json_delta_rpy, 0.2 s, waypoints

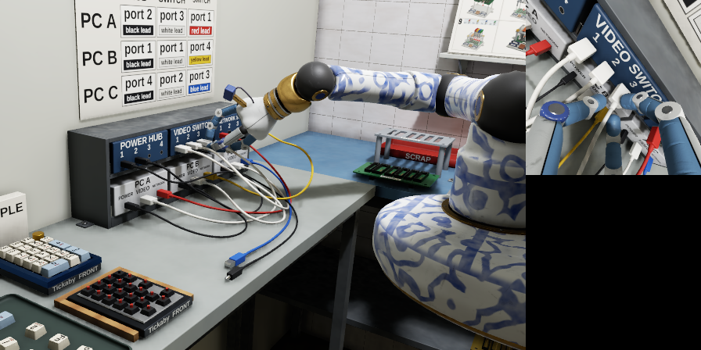R 613 2 120, 79 17 -59, 35 -91 22, 20, tips 0 -18 146, 16 9 147, -16 9 147. Base. Camera -35 862 383, 50 -82 -29, -84 -54 6

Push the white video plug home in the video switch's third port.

{"arm": {"position": {"x": 0.9, "y": -0.1, "z": 0.1}, "thumb": {"thumb_x": 0.0, "thumb_y": 1.5, "thumb_z": 0.0}, "index": {"index_x": -1.4, "index_y": -0.4, "index_z": 0.1}, "middle": {"middle_x": 0.2, "middle_y": -0.2, "middle_z": 0.2}}}
